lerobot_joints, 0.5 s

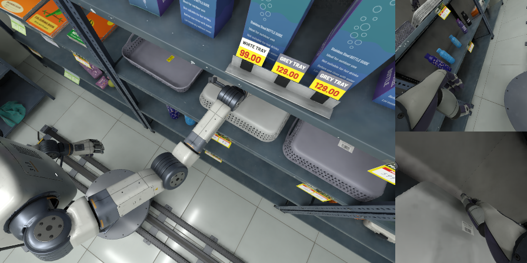R joints 62 14 -17 44 20 -48 3, 846 -296 963, 31 -1 -95, 95 -2 31, 28, tips 55 104 75, 26 141 100, 4 153 102, -17 145 98, -39 121 88. L joints -52 19 -14 124 9 -28 -19, 198 141 674, 12 0 -99, -82 56 -10, 41, tips 15 -19 124, 21 -75 126, 4 -74 125, -12 -75 122, -27 -77 109. Torso joints 700. Base. Camera 352 -458 1767, 24 23 -94, 65 -76 -2
{"right_j1.pos": 61.8, "right_j2.pos": 14.4, "right_j3.pos": -16.8, "right_j4.pos": 43.8, "right_j5.pos": 19.8, "right_j6.pos": -48.3, "right_j7.pos": 2.8, "right_grip.pos": 30, "right_thumb_x.pos": 55.4, "right_thumb_y.pos": 103.5, "right_thumb_z.pos": 74.6, "right_index_x.pos": 26.3, "right_index_y.pos": 140.9, "right_index_z.pos": 100.3, "right_middle_x.pos": 4.1, "right_middle_y.pos": 153.1, "right_middle_z.pos": 102.3, "right_ring_x.pos": -17.2, "right_ring_y.pos": 144.5, "right_ring_z.pos": 97.9, "right_little_x.pos": -39.2, "right_little_y.pos": 121.1, "right_little_z.pos": 87.6, "left_j1.pos": -51.9, "left_j2.pos": 18.7, "left_j3.pos": -14.3, "left_j4.pos": 124.4, "left_j5.pos": 9.3, "left_j6.pos": -27.9, "left_j7.pos": -18.9, "left_grip.pos": 42, "left_thumb_x.pos": 15.3, "left_thumb_y.pos": -18.9, "left_thumb_z.pos": 124.0, "left_index_x.pos": 20.7, "left_index_y.pos": -74.6, "left_index_z.pos": 125.6, "left_middle_x.pos": 4.2, "left_middle_y.pos": -74.3, "left_middle_z.pos": 125.3, "left_ring_x.pos": -12.2, "left_ring_y.pos": -75.2, "left_ring_z.pos": 121.6, "left_little_x.pos": -27.4, "left_little_y.pos": -76.8, "left_little_z.pos": 109.4, "t1.pos": 699.9, "forward.pos": 0.0, "left.pos": 0.0, "turn_left.pos": 0.0}

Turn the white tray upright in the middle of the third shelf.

{"right_j1.pos": 61.8, "right_j2.pos": 12.1, "right_j3.pos": -16.9, "right_j4.pos": 32.5, "right_j5.pos": 20.7, "right_j6.pos": -38.0, "right_j7.pos": -0.2, "right_grip.pos": 29, "right_thumb_x.pos": 55.6, "right_thumb_y.pos": 103.4, "right_thumb_z.pos": 74.7, "right_index_x.pos": 27.2, "right_index_y.pos": 143.4, "right_index_z.pos": 96.8, "right_middle_x.pos": 4.0, "right_middle_y.pos": 153.2, "right_middle_z.pos": 102.1, "right_ring_x.pos": -17.2, "right_ring_y.pos": 144.6, "right_ring_z.pos": 97.7, "right_little_x.pos": -39.6, "right_little_y.pos": 123.3, "right_little_z.pos": 84.4, "left_j1.pos": -51.7, "left_j2.pos": 18.6, "left_j3.pos": -14.4, "left_j4.pos": 124.4, "left_j5.pos": 9.3, "left_j6.pos": -28.1, "left_j7.pos": -18.8, "left_grip.pos": 42, "left_thumb_x.pos": 15.2, "left_thumb_y.pos": -19.0, "left_thumb_z.pos": 124.0, "left_index_x.pos": 20.7, "left_index_y.pos": -74.5, "left_index_z.pos": 125.6, "left_middle_x.pos": 4.6, "left_middle_y.pos": -74.2, "left_middle_z.pos": 125.0, "left_ring_x.pos": -12.4, "left_ring_y.pos": -75.4, "left_ring_z.pos": 121.6, "left_little_x.pos": -27.3, "left_little_y.pos": -77.1, "left_little_z.pos": 108.7, "t1.pos": 699.8, "forward.pos": 0.0, "left.pos": -0.1, "turn_left.pos": 0.0}
